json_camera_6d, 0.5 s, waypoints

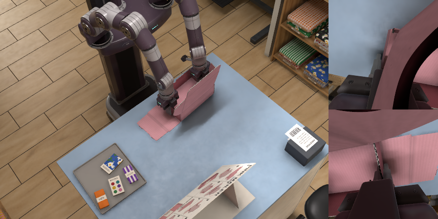R 27 6 1879, 11 59 80, -72 61 -34, 6. L 187 -134 1952, 17 57 80, -71 64 -30, 16. Base. Camera 1584, -7 -55 -83
{"right": {"position": [0.027, 0.006, 1.879], "rotation": [0.689, 0.534, -0.491, -0.716, 0.607, -0.344], "gripper": 0.006}, "left": {"position": [0.187, -0.134, 1.952], "rotation": [0.683, 0.521, -0.512, -0.711, 0.636, -0.301], "gripper": 0.016}, "base": [0.000, 0.000, 0.000]}

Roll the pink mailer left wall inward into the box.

{"right": {"position": [0.026, 0.009, 1.883], "rotation": [0.689, 0.535, -0.489, -0.716, 0.607, -0.345], "gripper": 0.000}, "left": {"position": [0.189, -0.128, 1.961], "rotation": [0.689, 0.519, -0.506, -0.703, 0.649, -0.292], "gripper": 0.011}, "base": [0.000, 0.000, 0.000]}
